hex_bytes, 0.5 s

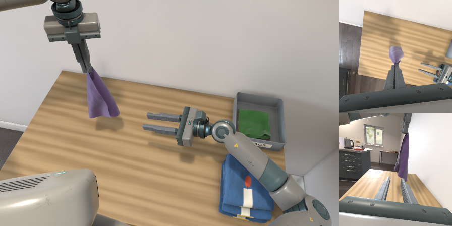R -55 740 490, -95 20 26, 26 0 97, 37. L -237 547 556, 0 100 0, 99 0 17, 2. Base. Camera 961, 2 81 58, 100 -2 0

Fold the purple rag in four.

84F79EAA976481C81BC288047FB802800800800F6E800800800
